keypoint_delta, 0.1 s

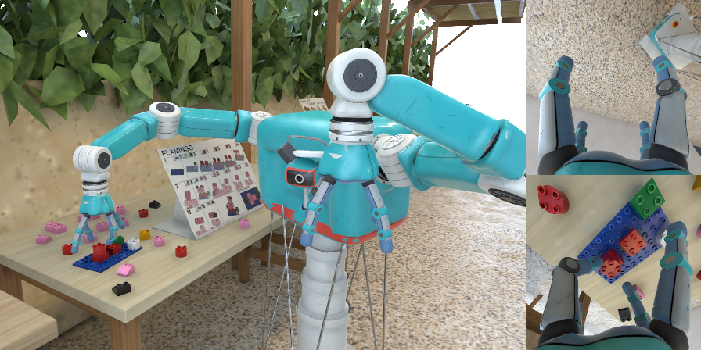R -423 416 967, 0 100 0, 93 0 -36, 43, tips 0 -28 123, 87 0 116, 0 28 123, -84 0 117. L 122 208 537, 0 100 0, -58 0 82, 126, tips 0 73 123, 73 0 123, 0 -73 123, -73 0 123. Base. Camera 482, 0 24 97, 100 -1 0

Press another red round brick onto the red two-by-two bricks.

R530480506498501505504501497t500498500i508500493m500502500r491500494 L500500500 B500500500
